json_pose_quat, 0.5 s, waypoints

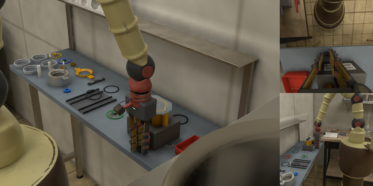R 400 -226 23, 0 0 -100, 36 93 0, 24. Camera -467 -687 748, 78 41 -48, 47 -88 0
{"arm": {"position": [0.400, -0.226, 0.023], "rotation": [0.001, -0.182, -0.983, 0.000], "gripper": 0.024}}

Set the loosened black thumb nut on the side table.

{"arm": {"position": [0.400, -0.226, 0.022], "gripper": 0.035}}
